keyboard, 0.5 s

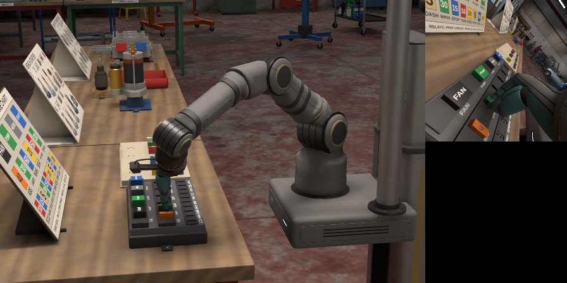R -115 580 1467, -2 100 3, -12 -3 99, 3, tips 11 31 104, 14 46 105, 3 47 105. Base. Camera 628, 0 29 96, 100 1 0

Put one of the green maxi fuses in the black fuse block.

> a1 r9 w4 z9 thumb -1 -21 6 index -3 16 5 middle 0 13 4
